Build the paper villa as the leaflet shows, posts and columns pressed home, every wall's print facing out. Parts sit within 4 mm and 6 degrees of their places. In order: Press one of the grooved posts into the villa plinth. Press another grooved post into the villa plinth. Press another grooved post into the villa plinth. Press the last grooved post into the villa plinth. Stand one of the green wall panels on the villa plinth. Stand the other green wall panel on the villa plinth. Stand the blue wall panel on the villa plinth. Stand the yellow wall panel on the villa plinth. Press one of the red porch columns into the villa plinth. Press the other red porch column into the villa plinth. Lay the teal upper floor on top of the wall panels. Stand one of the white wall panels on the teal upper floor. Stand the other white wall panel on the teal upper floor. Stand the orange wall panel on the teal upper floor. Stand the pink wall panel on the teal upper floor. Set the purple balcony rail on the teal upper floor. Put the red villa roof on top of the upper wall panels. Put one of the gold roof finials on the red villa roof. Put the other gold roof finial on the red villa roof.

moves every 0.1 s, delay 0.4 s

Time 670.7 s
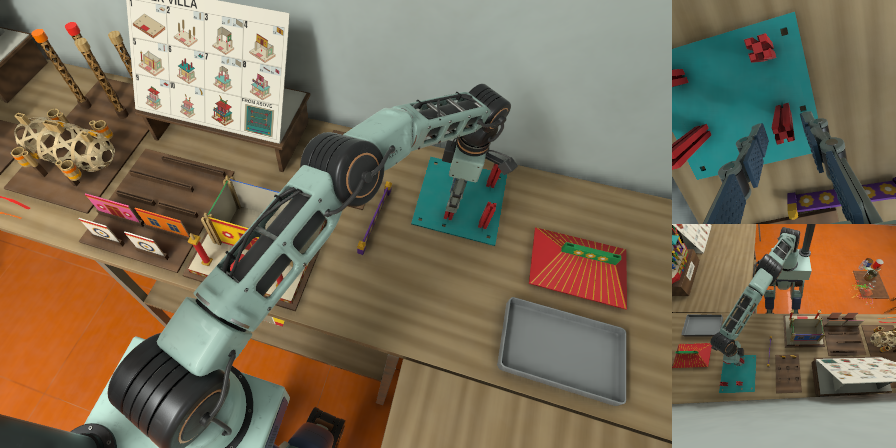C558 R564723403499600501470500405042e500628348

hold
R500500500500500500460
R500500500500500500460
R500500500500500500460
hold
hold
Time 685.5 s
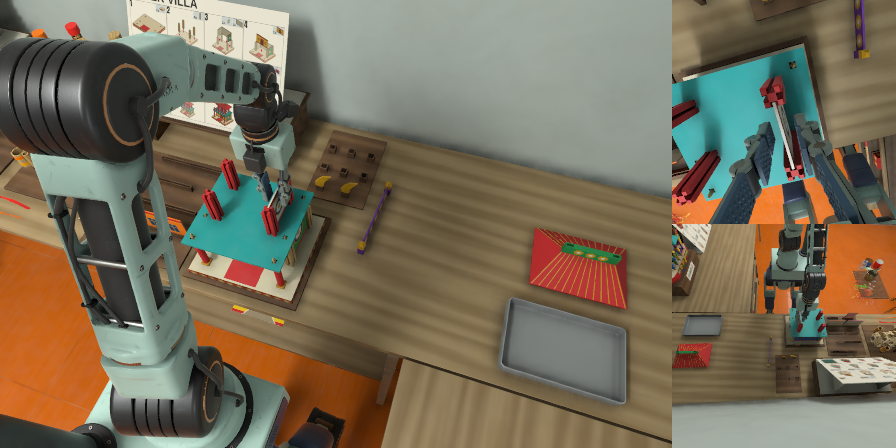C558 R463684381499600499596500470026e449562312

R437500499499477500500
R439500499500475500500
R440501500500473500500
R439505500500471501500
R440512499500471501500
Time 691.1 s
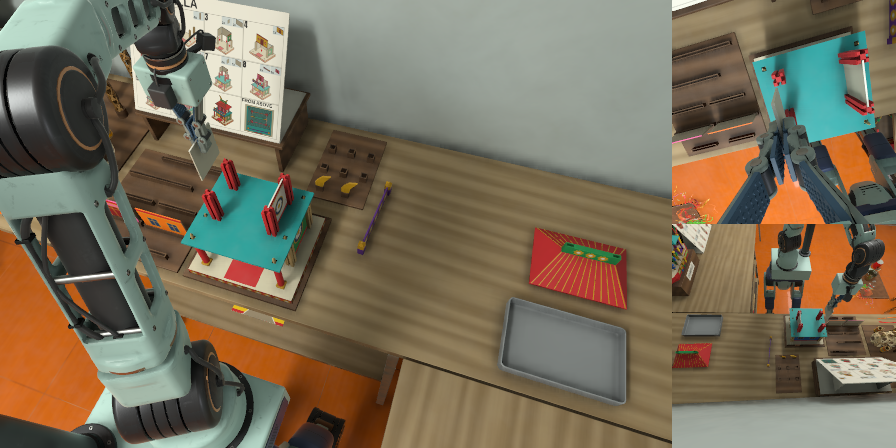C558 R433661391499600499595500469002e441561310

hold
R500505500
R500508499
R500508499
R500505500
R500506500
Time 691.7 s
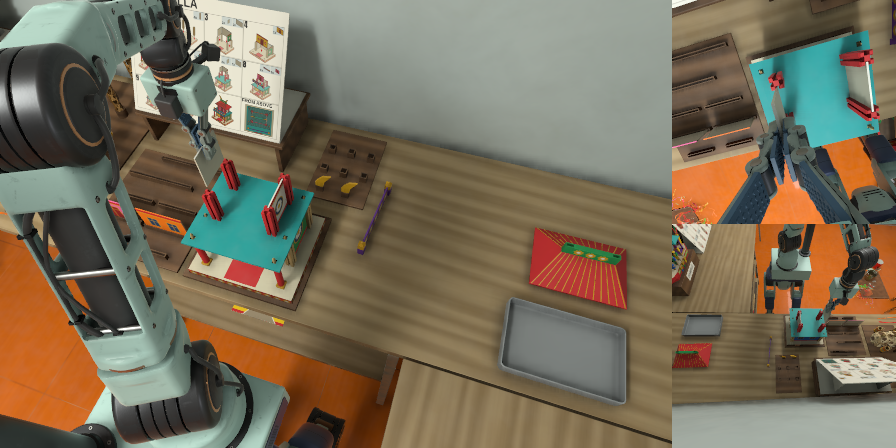C558 R433664391500600499595500470002e441562311

R500510500
R500516500
R500522500
R500528500
R500532500
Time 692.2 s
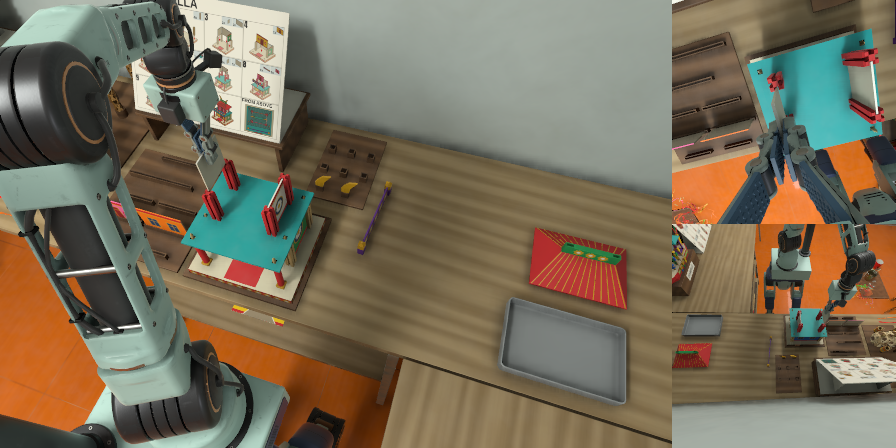C558 R433669391500600499595500470002e441562312

R500531500
R500526500500500501500
R500518500
R500512500
R500505500
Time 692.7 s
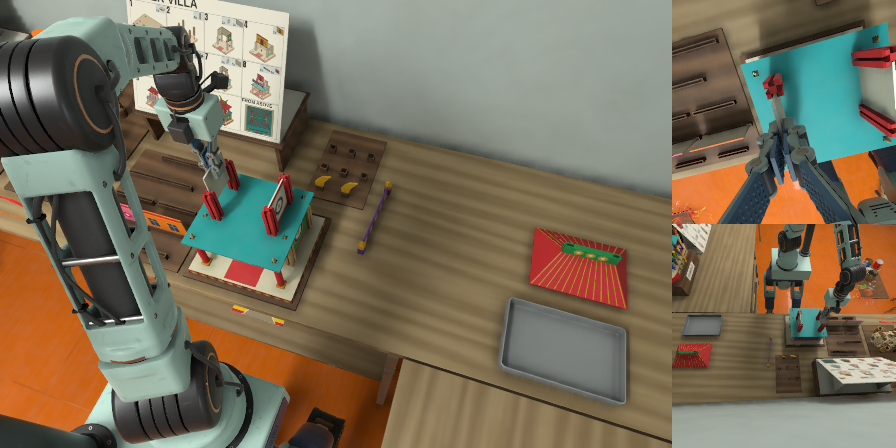C558 R433683391500600499595500470002e440566319

hold
hold
R500501500500500500520
hold
hold
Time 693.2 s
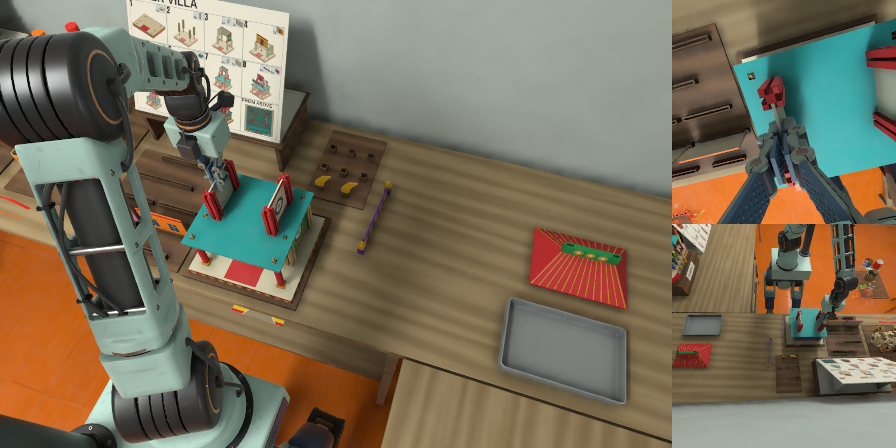C558 R433690391499600499595501470002e439567322

hold
R500498500
R500490500
R499479500500501500500
R492466500500506500500
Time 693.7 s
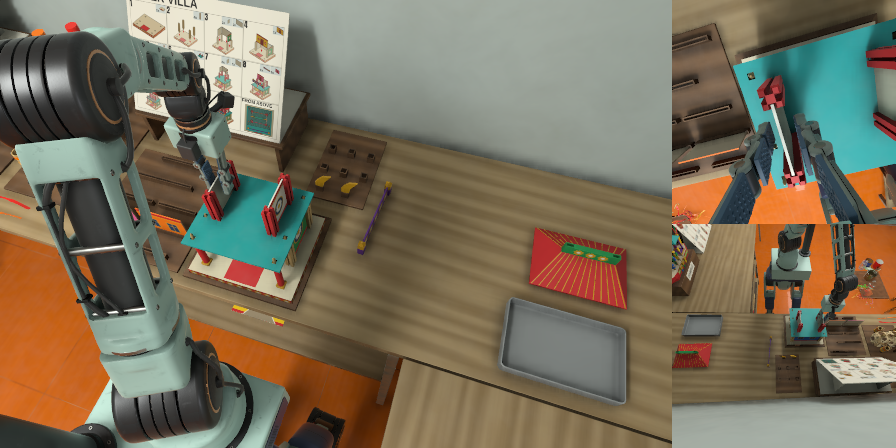C558 R433690391499600499595501470026e439567322

R483460500500513500500
R473473498499523499500
R468492497499531499500
R467505498500535500500
R469512498500536500500e480505503
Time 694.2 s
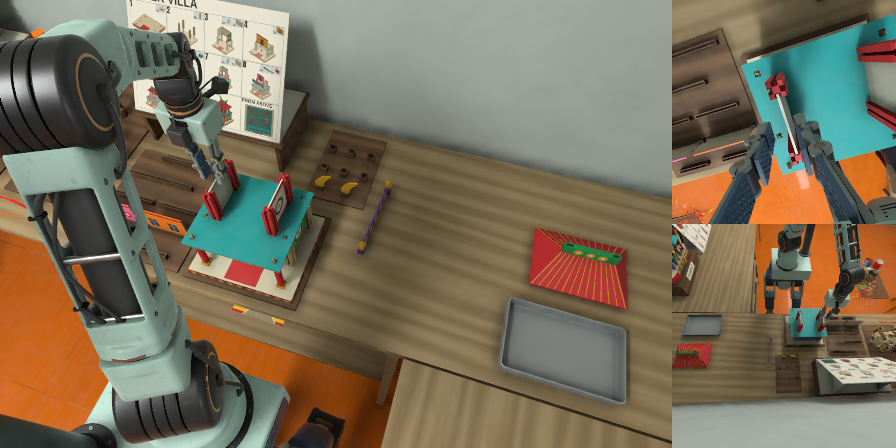C558 R429677391499600500592501461026e439564315

R471521498500536500500e477508507
R472528498500535500500
R472532498500536501500
R471533498501536501500
R468537498500536500500
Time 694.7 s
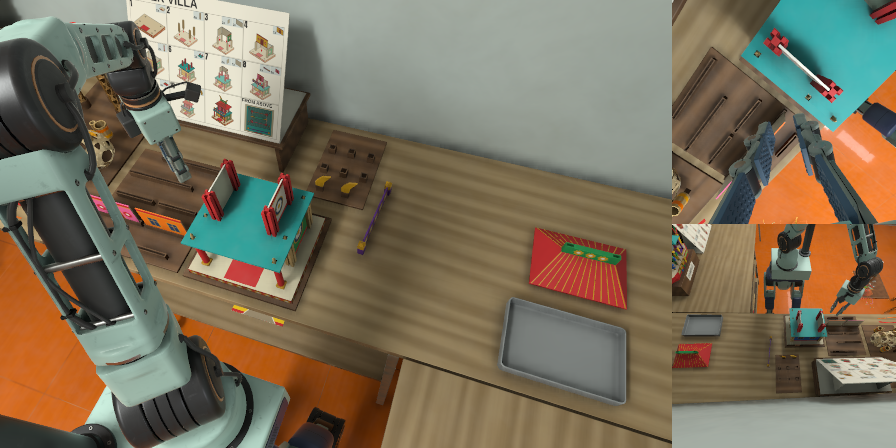C558 R412679390500600499550499414026e429566317

R467541497500534500500
R471546498501526500500
R479548498501517500500
R488544499500509501500
R496536500
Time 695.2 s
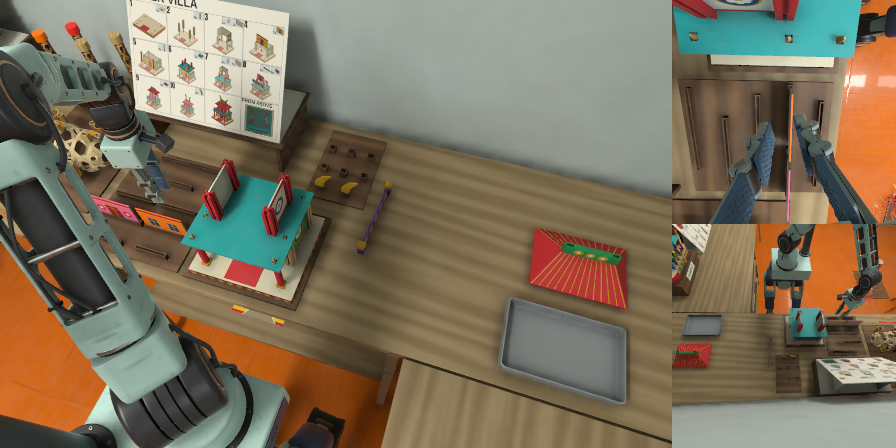C558 R396699390500600499486499401026e414575324

R500525500
R501516500
R500508500
hold
hold
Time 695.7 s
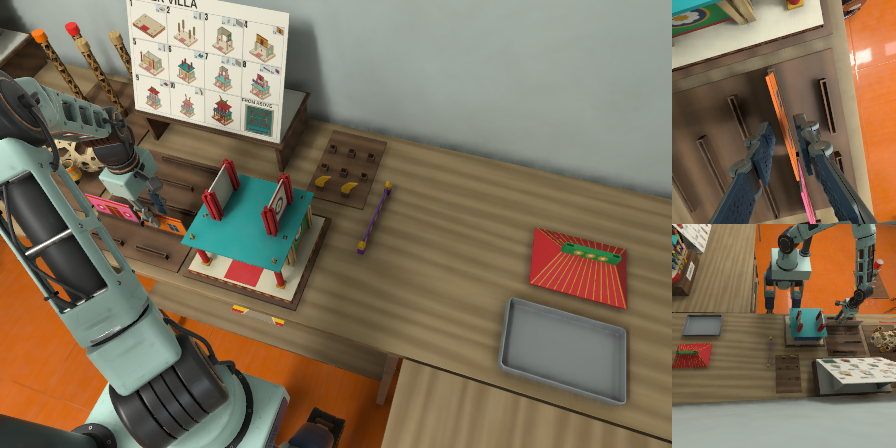C558 R390720389500600499469499405026e406587332

hold
R500500500500500500474
hold
hold
hold
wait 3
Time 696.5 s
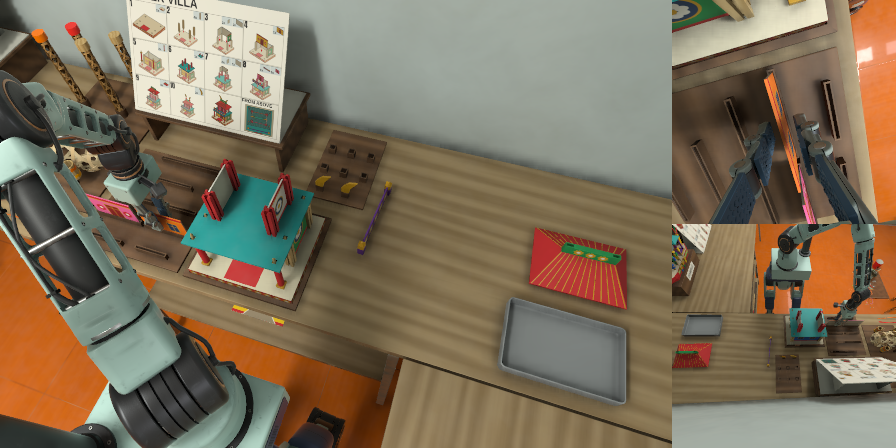C558 R390722389499600499470499405026e406588333

hold
hold
hold
R500491500
R500475500
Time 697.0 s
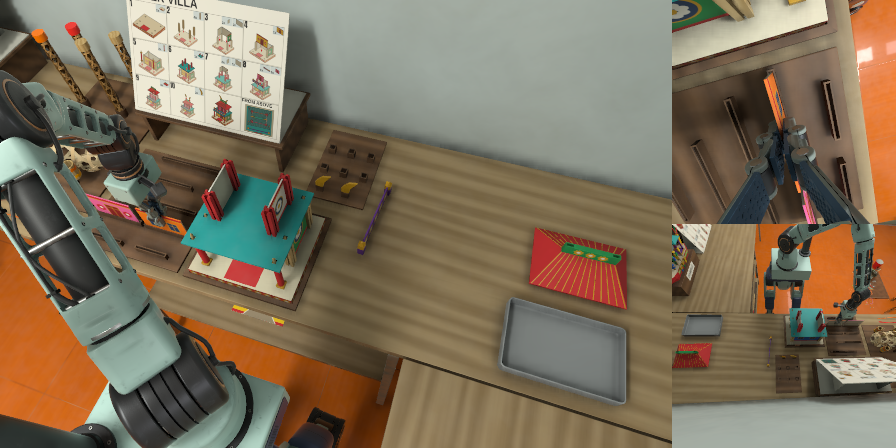C558 R390722389499600499470499405002e406588333

R503459500500497500500
R508447500500493500500
R513441502500489499500
R517440502500485499500
R520445503499479499500
